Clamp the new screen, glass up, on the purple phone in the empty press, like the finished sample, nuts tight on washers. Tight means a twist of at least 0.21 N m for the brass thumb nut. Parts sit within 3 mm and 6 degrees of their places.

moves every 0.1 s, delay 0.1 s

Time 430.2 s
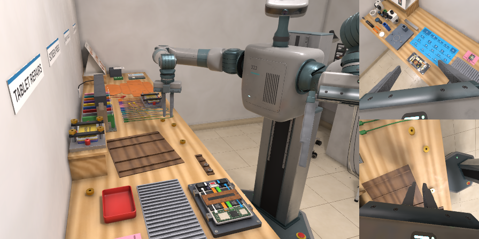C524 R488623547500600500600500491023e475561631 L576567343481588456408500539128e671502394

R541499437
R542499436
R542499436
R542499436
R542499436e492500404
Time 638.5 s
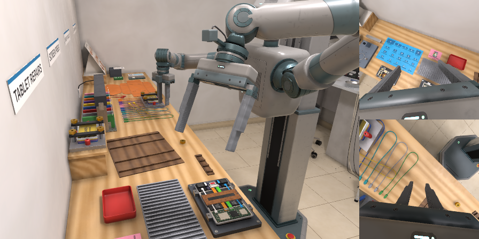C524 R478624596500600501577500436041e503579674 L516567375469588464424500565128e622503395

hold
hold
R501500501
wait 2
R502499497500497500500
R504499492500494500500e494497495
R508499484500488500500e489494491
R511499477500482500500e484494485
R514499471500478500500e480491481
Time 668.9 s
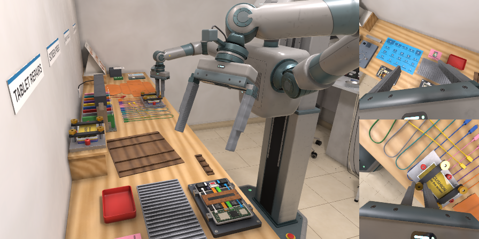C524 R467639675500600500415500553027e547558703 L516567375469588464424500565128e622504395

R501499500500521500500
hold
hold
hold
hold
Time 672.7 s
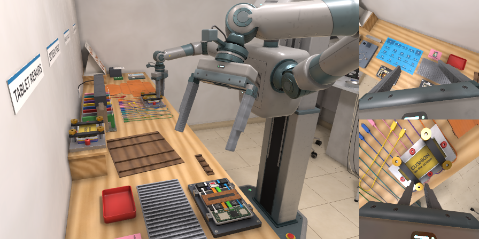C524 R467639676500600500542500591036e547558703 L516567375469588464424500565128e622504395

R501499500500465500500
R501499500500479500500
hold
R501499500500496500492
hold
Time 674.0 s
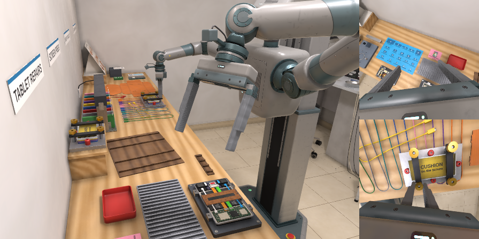C524 R467639676500600500503500600026e547558703 L516567375469588464424500565128e622504395

R501499500500568500500
R501499500500572500500
R501499500500574500500
R501499500501575500500e498503500
R501499500501575500500
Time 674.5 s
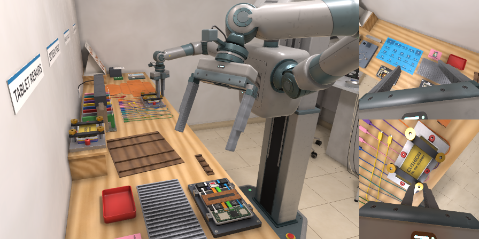C524 R467639676500600500572500569026e547558703 L516567375469588464424500565128e622504395

R500499500500575500500
R500499500500574500500
R500499500500575500500
R500499500500575500500
R500499500500575500500
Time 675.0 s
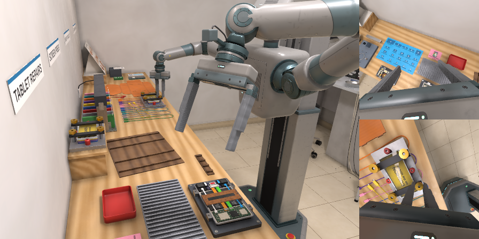C524 R467639676500600500594500465026e547558703 L516567375469588464424500565128e622505395

R500499500500575500500
R500499500500574500500
R500499500500575500500
R500499500500575500500e499504500 Le499500499
R500499500500575500500
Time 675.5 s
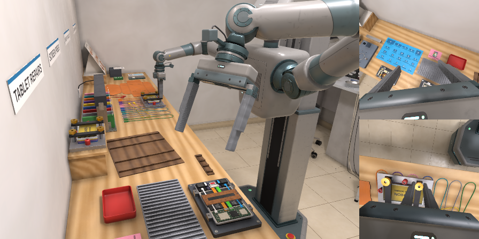C524 R467639676500600500520500402026e547558702 L516567375469588464424500565128e622505395

R500499500501575500500
R500499500501575500500
R500499500501575500500
R500499500501575500500
R500499500501572500500
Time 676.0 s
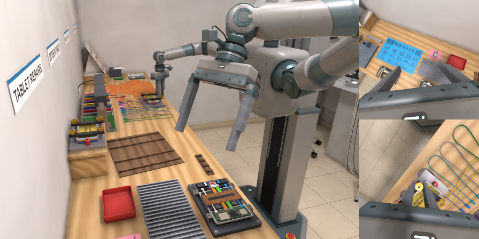C524 R467639676500600500434500425026e547558703 L516567375469588464424500565128e622505395

R500499500501560500500
R500499500500545500500
R500499500500534500500
R500499500500528500500
R500499500500526500500
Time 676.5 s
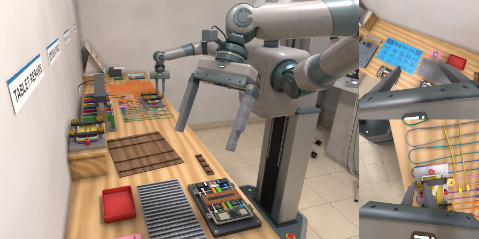C524 R467639676500600500400500502026e547558703 L516567375469588464424500565128e622505395

R500499500500527500500
R500499500500539500500
R500499500500552500500
R500499500500556500500
R500499500500550500510
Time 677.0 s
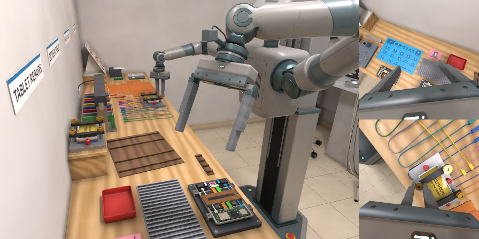C524 R467639676500600500412500547026e547558703 L516567375469588464424500565128e622505395

R500499500500535500500
R501499500500520500500
hold
hold
hold
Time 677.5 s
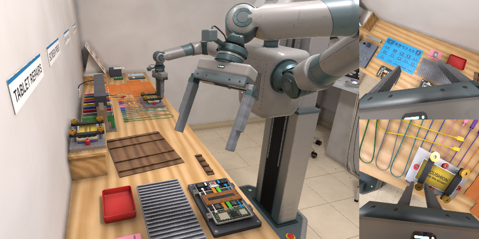C524 R467639676500600500442500581036e547558702 L516567375469588464424500565128e622505395

hold
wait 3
R501499500500488500500
R501499500500475500500
R501499500500457500500
R501499500500443500500
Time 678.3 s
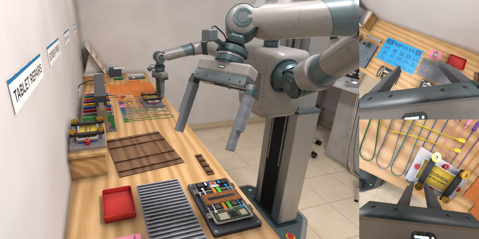C524 R467639676500600500435500576036e547558702 L516567375469588464424500565128e622505395

R501499500500434500500
R501499500500430500500
R501499500500428500500
R500499500500428501500
R501499500500427501500
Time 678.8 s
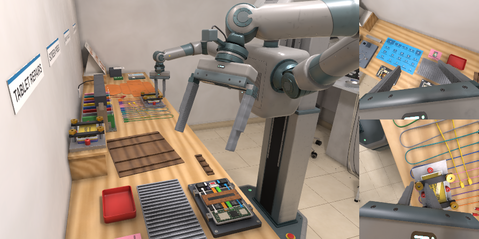C524 R467639676501600500400501502036e546557702 L516567375469588464424500565128e622505395

R501499500500427500500
R501499500500427500500
R500499499500428500500
R501499499500428500500
R501499500500428500500e500503501
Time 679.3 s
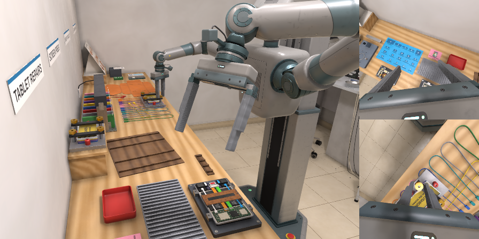C524 R467639676500600500444500417036e546557702 L516567375469588464424500565128e622505395

R501499500500427500500
R501498500499427500500
R501498500499427500500
R501499500500428500500
R501499500500428500500
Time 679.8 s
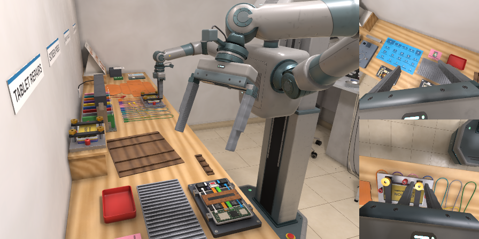C524 R467639676500600500529500404036e547558702 L516567375469588464424500565128e622505395

R501499500500428500500
R501499500500427500500
R501499500500427500500
R501499500500427500500
R501499500500427500500
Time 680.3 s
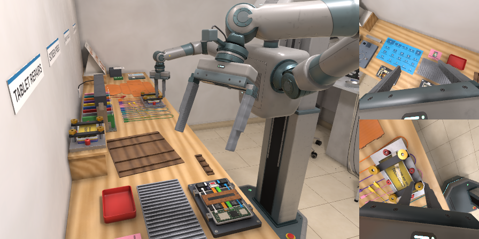C524 R467639676500600500596500471036e547557702 L516567375469588464424500565128e622505395

R501499500500428500500
R501499500500428500500e499504500 Le499499500
R501499500500428500500
R500499499500429500500
R501499500500437500500
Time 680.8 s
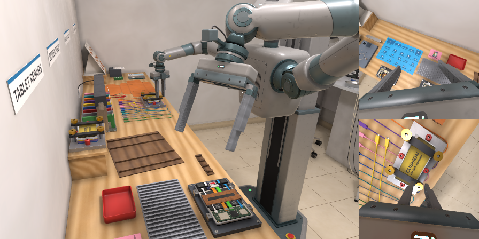C524 R467639676500600500570500571036e547557703 L516567375469588464424500565128e622505395

R501499500500448500484
R501499500500465500500
R501499500500480500500
hold
R501499500500497500492
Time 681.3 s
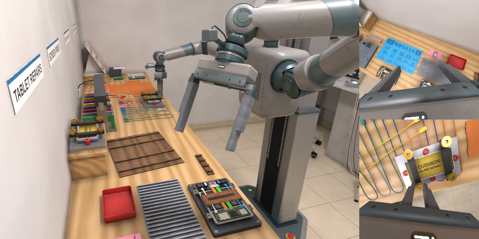C524 R467639676500600500514500599026e547558703 L516567375469588464424500565128e622505395

hold
hold
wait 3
R501499500500512500500
R501499500500525500500
R501499500500543500500
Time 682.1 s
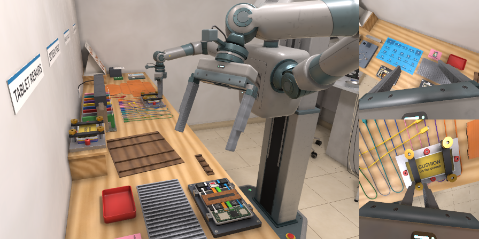C524 R467639676500600500515500599026e547557703 L516567375469588464424500565128e622505395

R501499500500557500500
R501499500500566500500
R501499500500570500500
R501499500500572500500
R501499500500572500500
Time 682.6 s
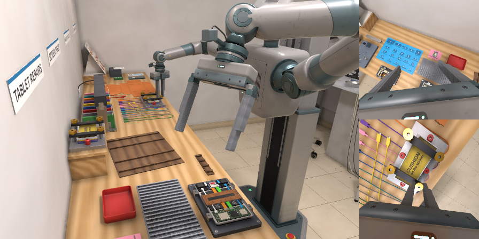C524 R467639676500600500575500566026e547557703 L516567375469588464424500565128e622505395

R501499499500573500500
R501499499500573500500
R501499499500573500500e498504501
R500499499500570500500
R500499499500558500500
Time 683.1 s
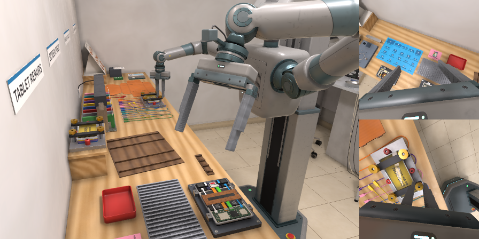C524 R467639676500600500594500465026e547557702 L516567375469588464424500565128e622505395

R500499500500544500500
R500499500500533500500
R500499500500527500500
R500499500500525500500
R500499500500526500500
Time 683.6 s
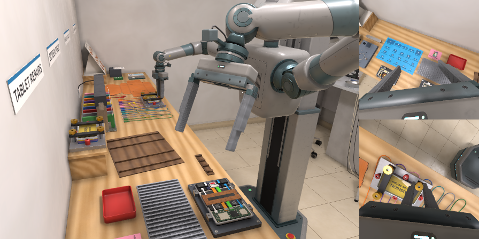C524 R467639676500600500560500420026e547558702 L516567375469588464424500565128e622505395

R500499500500539500500
R500499500500550500500
R500499500500549501500
R500499500500541501500
R500499500500532501500
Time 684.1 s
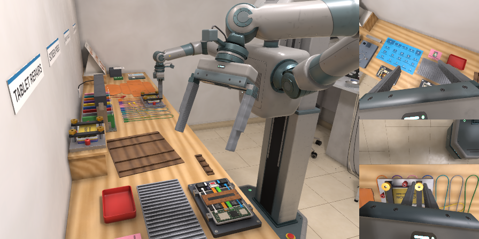C524 R467639676501600500515500401026e546557702 L516567375469588464424500565128e622505395

R500499500500527501500
R500499500500525500500
R500499500500524500500
R500499500500524500500
R500499500500524500500
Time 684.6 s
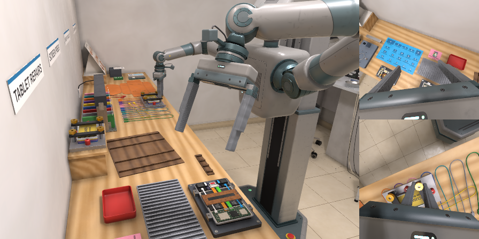C524 R467639676501600500476500403026e547557702 L516567375469588464424500565128e622505395

R500499500500524500500
R500499500500524501500
R500499500501524501500
R500499500501524500500
R500499500501524500500
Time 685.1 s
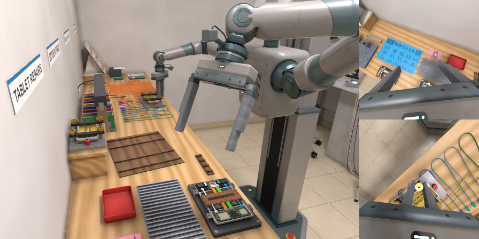C524 R467639675500600500443500418026e547557702 L516567375469588464424500565128e622505395

R500499500500524500500
R501499500500495500500
hold
hold
hold
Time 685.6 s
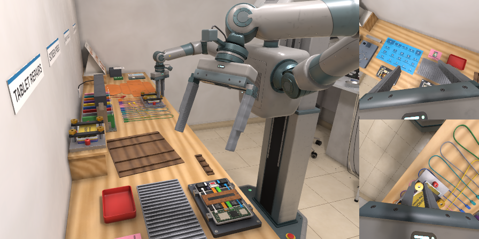C524 R467639676501600500435500424026e546557702 L516567375469588464424500565128e622505395

hold
R501499500500501500500
R501499500500504500500
R501499500500508500500
R501499500500511500500
R501499500500511500500
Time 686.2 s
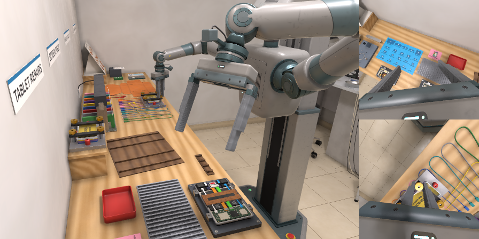C524 R467639675501600500437500422026e546557702 L516567375469588464424500565128e622505395

R501499500500498500500
hold
hold
hold
hold
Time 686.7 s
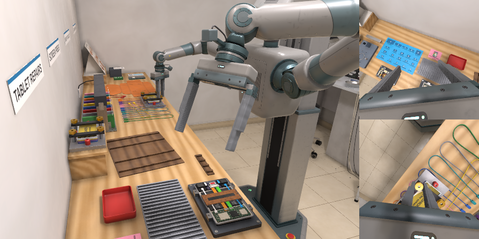C524 R467639676501600500434500425026e546557702 L516567375469588464424500565128e622505395

R501499500500499500510
hold
R501499500500499500500
hold
R501497499
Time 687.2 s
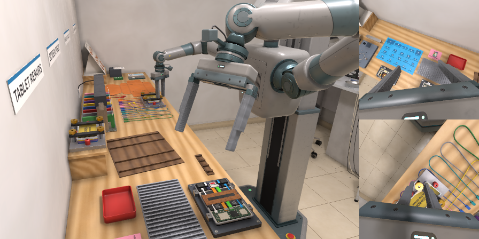C524 R467639676501600500435500424036e546557702 L516567375469588464424500565128e622505395

R501492499
R501483500
R501469502
R502457506
R504447516
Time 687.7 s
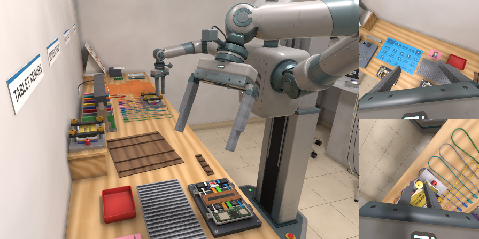C524 R467634676501600500436500423036e547556703 L516567375469588464424500565128e622505395

R506445529500500500524
R509454544
R511468554
R511482559
R511492556e512495502
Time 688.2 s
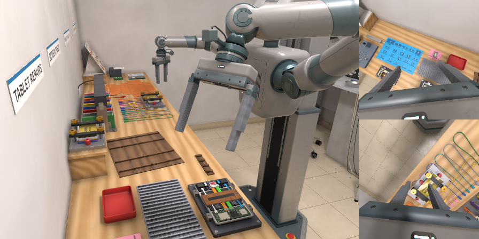C524 R470616690500600499436500423060e553552704 L516567375469588464424500565128e622505395

R509497549e511499502
R508499539e506499501
R506498529e504499501
R505499519
R503498511
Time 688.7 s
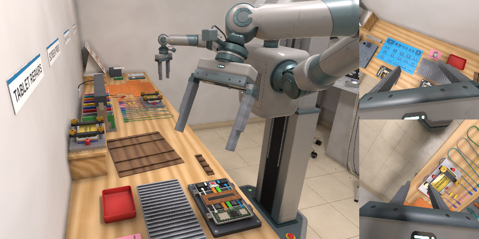C524 R472615707501600499436500423060e557551705 L516567375469588464424500565128e622505395

hold
hold
hold
hold
hold
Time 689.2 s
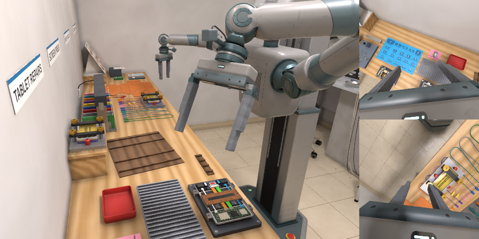C524 R473615709501600500436500423060e557551705 L516567375469588464424500565128e622505395

R501499499
hold
hold
hold
hold
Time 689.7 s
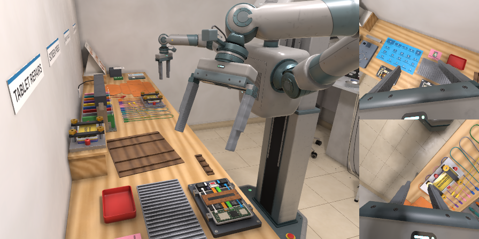C524 R473615709501600500436500423060e557551705 L516567375469588464424500565128e622505395

done
